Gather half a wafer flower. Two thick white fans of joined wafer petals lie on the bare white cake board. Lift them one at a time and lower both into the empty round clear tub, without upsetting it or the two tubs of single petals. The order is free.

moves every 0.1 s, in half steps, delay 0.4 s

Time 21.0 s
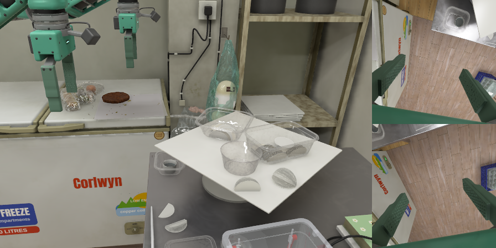C526 R434558404500600500507500400104e351531433 L457558489500600500507500400104e377522531

hold
B500498503
B499492511
B498483523
B497474534
B497466544
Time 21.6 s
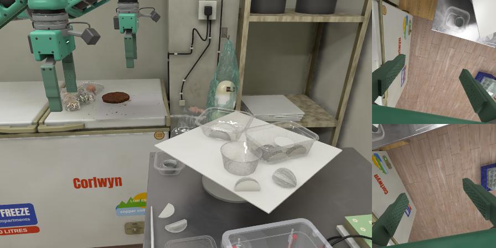C526 R434558404500600500507500400104e351531433 L457558489500600500507500400104e377522531

B497460553
B497455561
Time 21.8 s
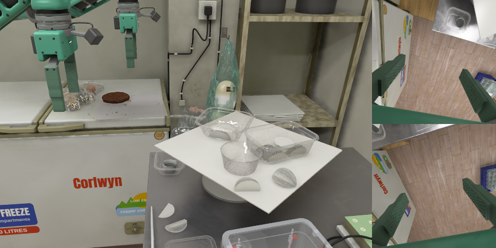C526 R436558405500600500509500400104e352531432 L457558489500600500509500400104e376522530

B497449568
B496445573
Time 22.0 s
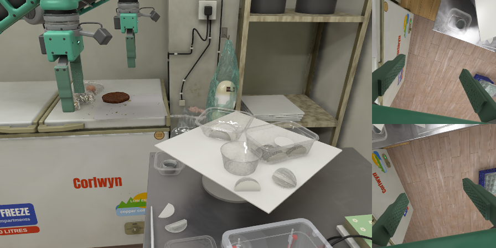C526 R441558404500600500515500401104e355531427 L457558490500600500515500401104e374522527

B496443575
B497443576
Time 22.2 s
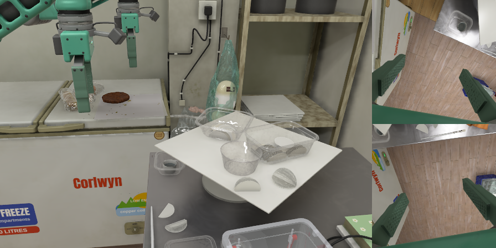C526 R448558404500600500523500403104e360531420 L456558491500600500523500403104e371522521

B497443577
B497444575
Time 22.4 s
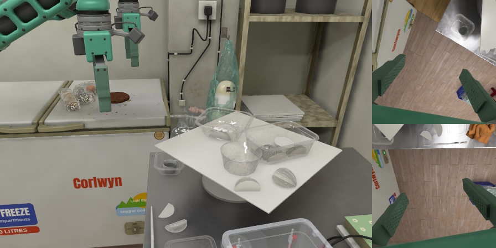C526 R457558405500600500534500406104e368531412 L456558492500600500534500406104e368522513

B497446572
B497451566
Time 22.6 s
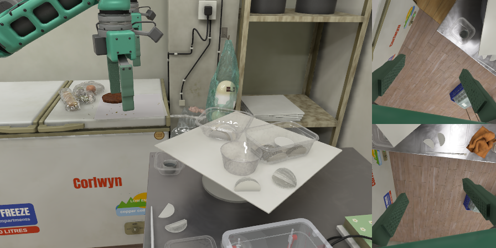C526 R467558406500600500544500410104e377531403 L456558493500600500544500410104e366522504

B497456560
B497462552
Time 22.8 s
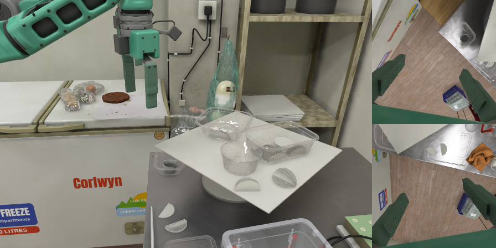C526 R476558410500600500555500416104e388531396 L455558494500600500555500416104e365522495

B497468542
B498476532
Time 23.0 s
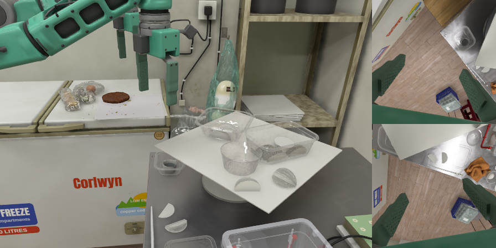C526 R485558413500600500563500423104e398531390 L455558495500600500563500423104e364522486

B498484522
B499492511
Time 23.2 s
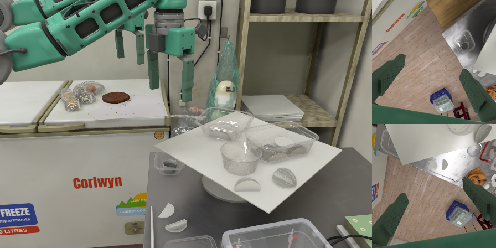C526 R491558417500600500570500429104e408531386 L454558496500600500570500429104e365522478

hold
hold
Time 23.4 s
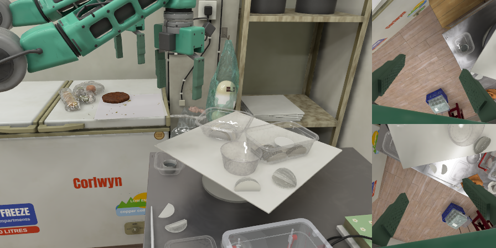C526 R496558420500600500574500433104e415531384 L454558496500600500574500433104e366522473

hold
hold
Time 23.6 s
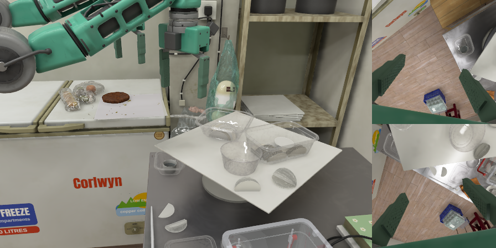C526 R498558422500600500576500435104e419531383 L454558497500600500576500435104e367522470

R507504494500504500460
R514512489502510501460
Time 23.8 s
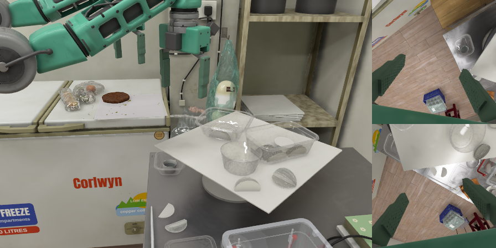C526 R498558422500600500576500435104e420531383 L453558497500600500576500435104e367522469

R527524479503518503460
R537532471503526503500
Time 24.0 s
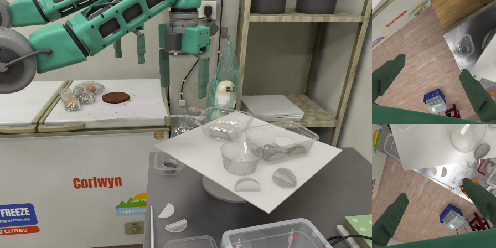C526 R498558422500600500576500435104e419531383 L453558497500600500576500435104e367522470

R550540461503532503460e526518501
R554546456505536502460e525516498
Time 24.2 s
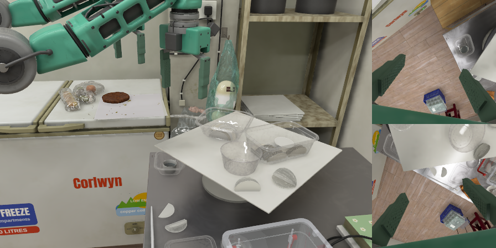C526 R498559421500600500575500434104e419531383 L453558497500600500576500435104e367522470

R557548455505538502460
R558550454505538502467
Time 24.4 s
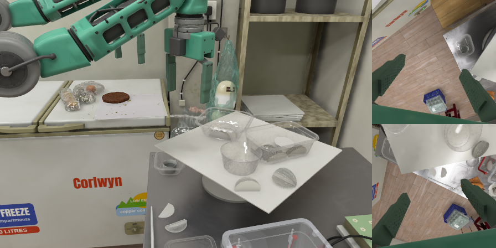C526 R501562419498600501570502429093e421533383 L453558497500600500576500435104e367522469

R559546456505538502500
R560550454505538502500
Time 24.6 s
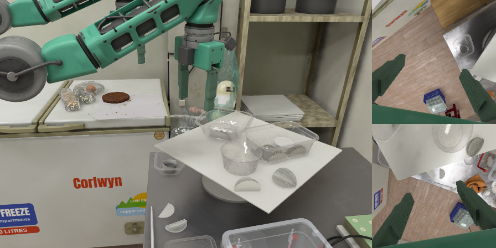C526 R506566415497600503561504421075e424535383 L453558497500600500576500435104e367522469

R557548455506538501500
R560548454506538501500
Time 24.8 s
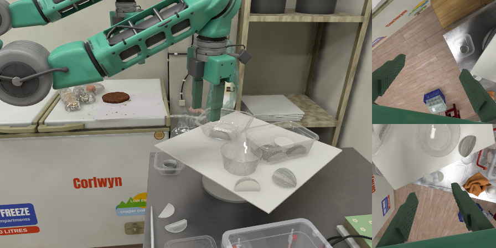C526 R512571410497600505550506414057e427537383 L453559497500600500576500435104e367522469

R559550456506538501500
R557552460507536499500
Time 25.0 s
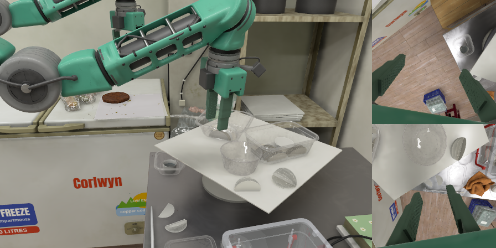C526 R518576406496600508538509408039e431539383 L453558497500600500576500435104e367522469

R545558472505530498500
R531562483503520499500
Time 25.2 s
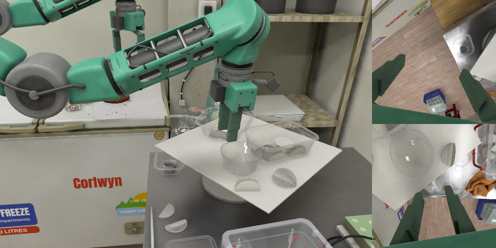C526 R524581401497599510525511404038e435542382 L453558497500600500576500435104e367522469

R517552497503510499500
R505536502501504498500
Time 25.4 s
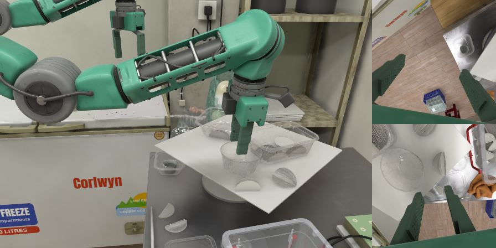C526 R530586397497599513512513402038e439544381 L453558497500600500576500435104e367522469

R500518504
hold
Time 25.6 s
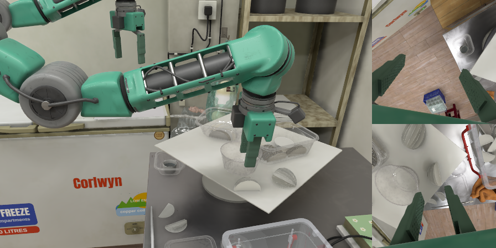C526 R534592394499599515502515401038e442545380 L453558497500600500576500435104e367522469

hold
hold
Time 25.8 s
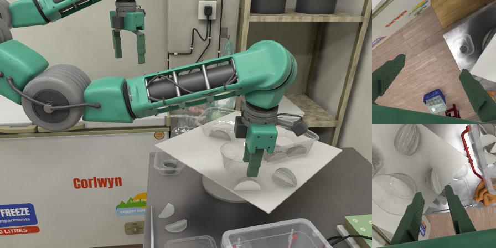C526 R536597394499599516500516401038e442547380 L453558497500600500576500435104e367522469

R500508500
R501516503500498500500
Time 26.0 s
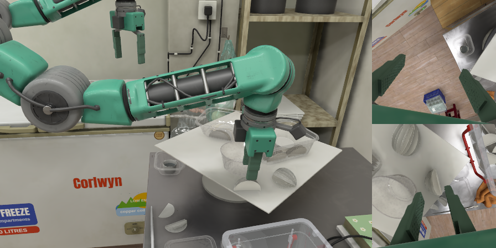C526 R536598394500599516499516401038e442547380 L453558497500600500576500435104e367522469

R501530507
R500540511500498500500
R500542511
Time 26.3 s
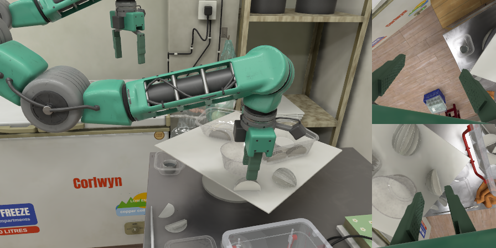C526 R536598394500599516500516401038e442548380 L453558497500600500576500435104e367522469

R499536508
R502526505
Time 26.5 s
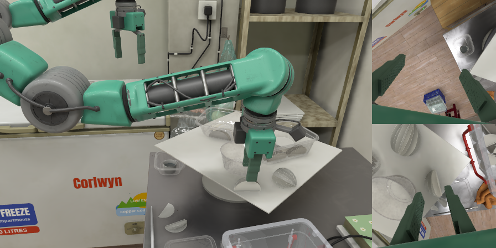C526 R536600394500599515500515401038e442548380 L453558497500600500576500435104e367522469

R500518504
hold
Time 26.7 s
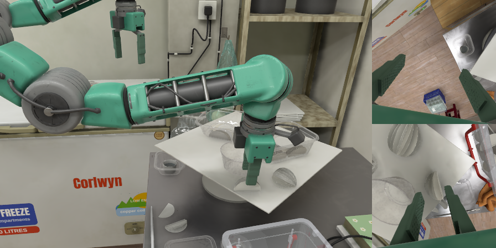C526 R536604395500599515501515401038e442549380 L453558497500600500576500435104e367522469

R499504502
hold
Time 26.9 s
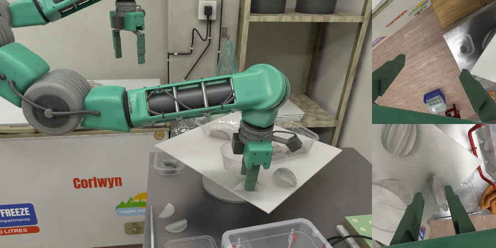C526 R536607396500599515501515401038e442549380 L453558497500600500576500435104e367522469

R500500500500500500492
hold
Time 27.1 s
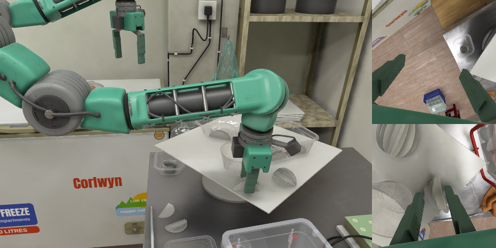C526 R536609397500599515501515401038e442550380 L453558497500600500576500435104e367522469

hold
hold
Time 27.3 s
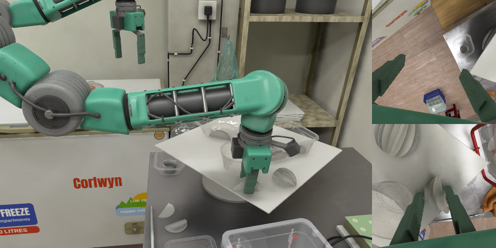C526 R536610397500599515501515401038e442550380 L453558497500600500576500435104e367522469

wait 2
R500500500500500500497
hold
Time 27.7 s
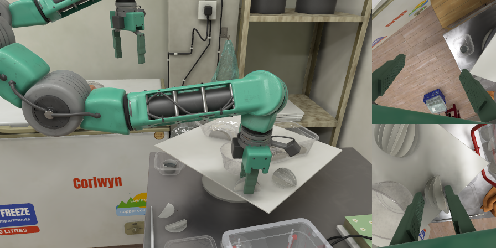C526 R536610397500599515501515401038e442550380 L453558497500600500576500435104e367522469

hold
R500500500500500500496
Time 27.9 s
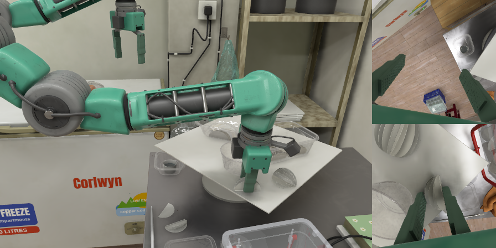C526 R536610397500599515501515401031e441550380 L453558497500600500576500435104e367522469

R500498500500500500509
R500488500500496500490
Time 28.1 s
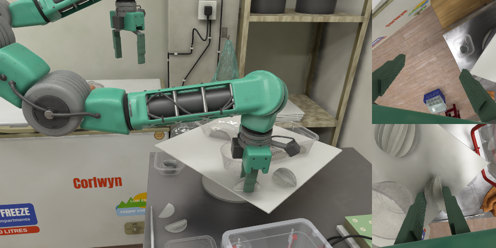C526 R536610397500599515501515401030e441550380 L453558497500600500576500435104e367522469

R500474500500492500500
R500452500500486500500
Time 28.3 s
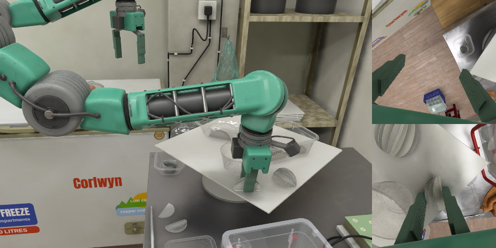C526 R536610397500599515501515401030e441550380 L453558497500600500576500435104e367522469

R499436502500480500509
R500430509500466500500
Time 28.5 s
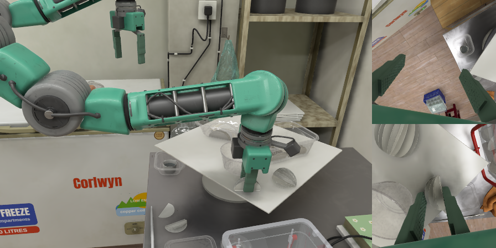C526 R536610397500599515501515401030e441550380 L453558497500600500576500435104e367522469

R498440519499452502500
R499462528499440502490e526468511
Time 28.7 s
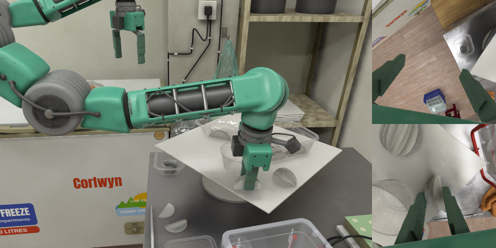C526 R536607397500599515503515401030e442549380 L453558497500600500576500435104e367522470

R501482533502438501510e523470512
R500496535502436501500
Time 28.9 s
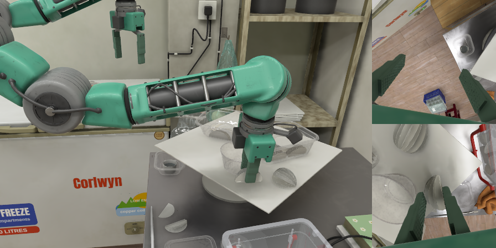C526 R536601397499599515510515402030e442548381 L453558497500600500576500435104e367522470

R499504537500436500490
R500506535500436500490
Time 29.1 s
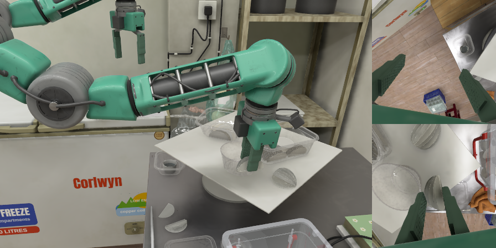C526 R535595398496599515525515404029e444545381 L453558497500600500576500435104e367522469

R502506536500436500490
R501506533500436500497
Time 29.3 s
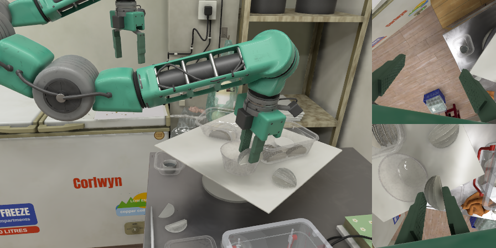C526 R536593402493599514545516412030e447542382 L454558497500600500576500435104e367521469

R500506535501438498491
R501506533501440498500
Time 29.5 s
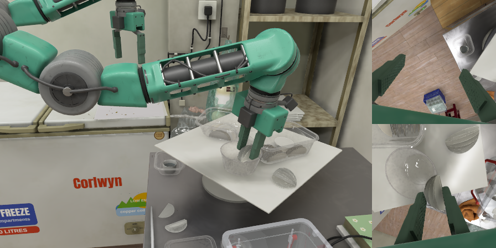C526 R535593405490599512563516424029e449540384 L453558497500600500576500435104e367521469

R501504531500446500500
R502502521500462500500
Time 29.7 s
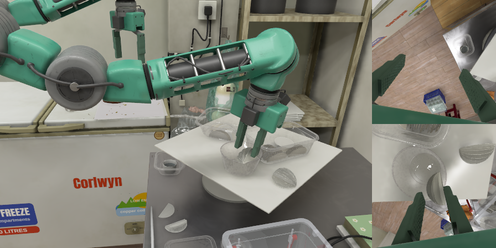C526 R536594409487599510579516440038e451539386 L453558497500600500576500435104e367521469

R500502509500482500500
hold
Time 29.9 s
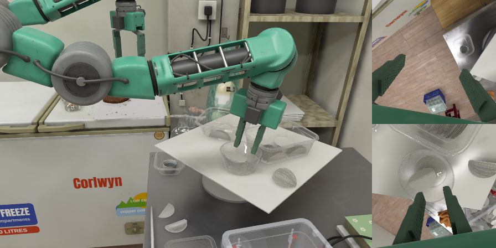C526 R536594412486599507590516459029e452537388 L453558497500600500576500435104e367521469

R500500500
R500500500500500500500
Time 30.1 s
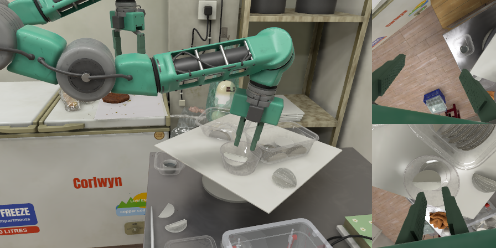C526 R536595416485599504596516478029e454536390 L453558497500600500576500435104e367521469

hold
hold
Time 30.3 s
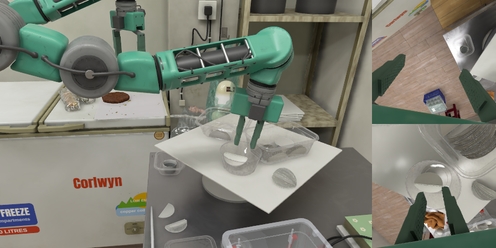C526 R536595417484599503598516485029e454535390 L453558497500600500576500435104e367521469

hold
hold
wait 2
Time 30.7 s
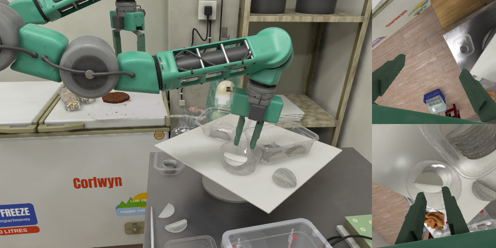C526 R536595417484599502598516486029e454535390 L453558497500600500576500435104e367521469

hold
R500500500500508500518
R499502502500520500500
R497504501500536500500
R497504501499550497500
R497504501499558497500
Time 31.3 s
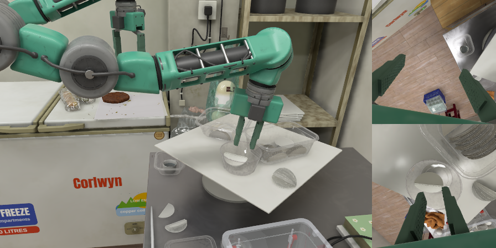C526 R536595417484599502598516486029e454535390 L453558497500600500576500435104e367521469

R497506501500562500500
R499504502500562500500
